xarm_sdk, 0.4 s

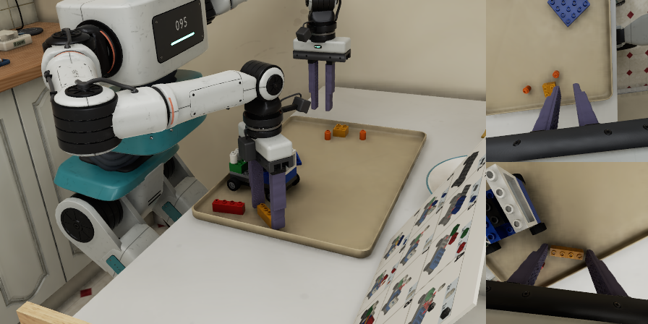R 414 -204 776, 0 0 -100, 74 -67 0, 74. L 400 209 836, 0 0 -100, -100 7 0, 25. Base. Camera 744 -976 1310, -39 80 -45, 91 40 -7
right.set_servo_cartesian([414.0, -204.0, 775.7, -179.8, 0.1, 47.6])
right.set_gripper_position(493)
left.set_servo_cartesian([399.6, 208.5, 835.9, -179.8, -0.1, -93.9])
left.set_gripper_position(168)
base.move(0.0, 0.0, 0.0)

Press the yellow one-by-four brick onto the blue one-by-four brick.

right.set_servo_cartesian([414.0, -204.0, 779.7, -179.8, 0.1, 47.6])
right.set_gripper_position(333)
base.move(-0.1, 0.0, 0.0)
